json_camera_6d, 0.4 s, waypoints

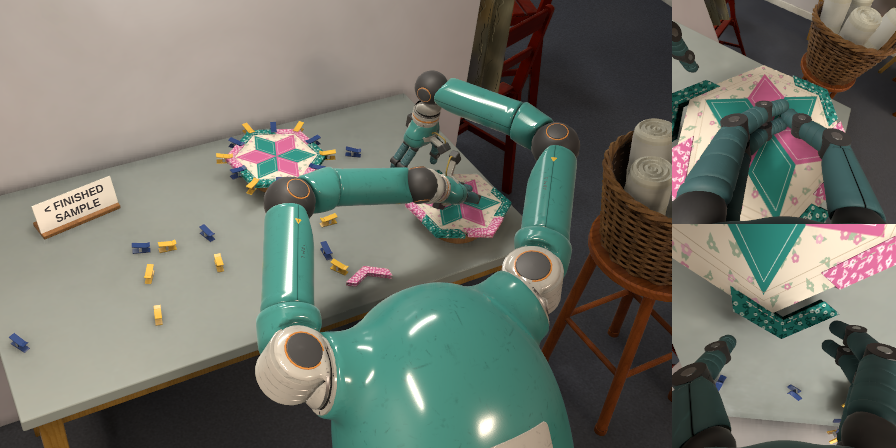R 181 -126 2117, -9 70 71, -75 42 -51, 101, tips 0 -64 145, 12 57 146, -12 51 146. L 288 -66 2017, 52 4 85, 79 36 -50, 0, tips 0 6 145, 12 -3 147, -12 -3 146. Base. Camera 2182, 5 -74 -67
{"right": {"position": [0.181, -0.126, 2.117], "rotation": [0.650, 0.584, -0.486, -0.754, 0.417, -0.507], "gripper": 0.101, "thumb": [0.000, -0.064, 0.145], "index": [0.012, 0.057, 0.146], "middle": [-0.012, 0.051, 0.146]}, "left": {"position": [0.288, -0.066, 2.017], "rotation": [0.326, -0.933, -0.150, 0.788, 0.356, -0.502], "gripper": 0.000, "thumb": [0.000, 0.006, 0.145], "index": [0.012, -0.003, 0.147], "middle": [-0.012, -0.003, 0.146]}, "base": [0.000, 0.000, 0.000]}

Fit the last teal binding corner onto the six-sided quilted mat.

{"right": {"position": [0.208, -0.153, 2.148], "rotation": [0.648, 0.587, -0.485, -0.756, 0.418, -0.505], "gripper": 0.100, "thumb": [0.000, -0.064, 0.145], "index": [0.012, 0.057, 0.146], "middle": [-0.012, 0.051, 0.146]}, "left": {"position": [0.287, -0.054, 2.028], "rotation": [0.326, -0.933, -0.150, 0.788, 0.356, -0.503], "gripper": 0.000, "thumb": [0.000, 0.004, 0.145], "index": [0.012, -0.002, 0.146], "middle": [-0.012, -0.002, 0.146]}, "base": [0.000, 0.000, 0.000]}
